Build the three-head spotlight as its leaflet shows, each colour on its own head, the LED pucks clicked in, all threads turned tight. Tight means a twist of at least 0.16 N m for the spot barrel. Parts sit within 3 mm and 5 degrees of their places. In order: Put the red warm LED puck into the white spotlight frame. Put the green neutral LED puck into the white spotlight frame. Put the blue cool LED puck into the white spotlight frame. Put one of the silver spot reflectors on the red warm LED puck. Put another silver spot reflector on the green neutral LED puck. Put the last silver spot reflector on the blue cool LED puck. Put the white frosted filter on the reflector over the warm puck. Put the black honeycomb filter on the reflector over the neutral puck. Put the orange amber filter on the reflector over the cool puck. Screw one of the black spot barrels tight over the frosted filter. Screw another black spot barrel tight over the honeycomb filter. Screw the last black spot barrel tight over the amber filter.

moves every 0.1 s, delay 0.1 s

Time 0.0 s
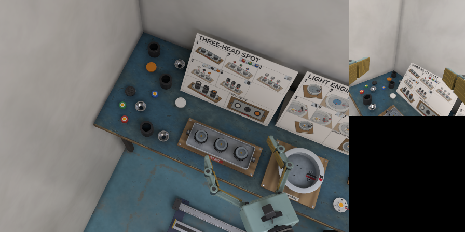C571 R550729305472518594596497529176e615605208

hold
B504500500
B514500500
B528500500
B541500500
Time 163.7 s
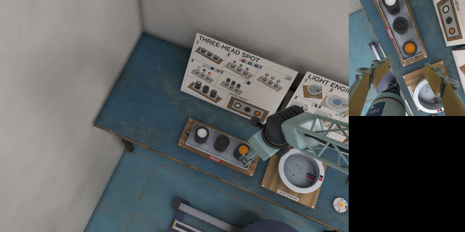C571 R580795317500600501581500558092e610617249

hold
hold
hold
hold
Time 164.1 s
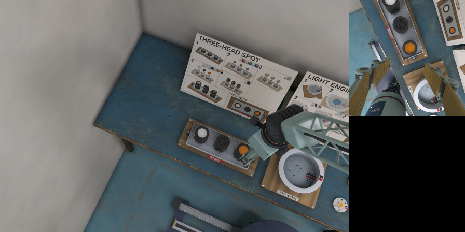C571 R580795317500600500581500558092e610617250

hold
hold
hold
hold
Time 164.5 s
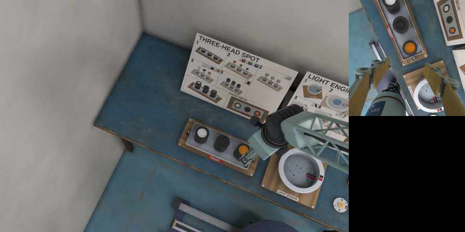C571 R580795317500600500581500558092e610617250

hold
hold
hold
hold
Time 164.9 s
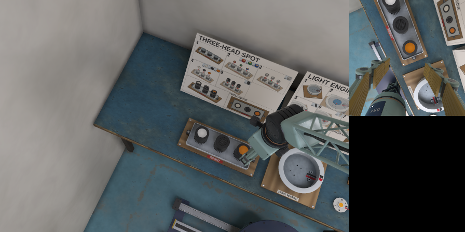C571 R580795317500600500581500558092e610617250

done
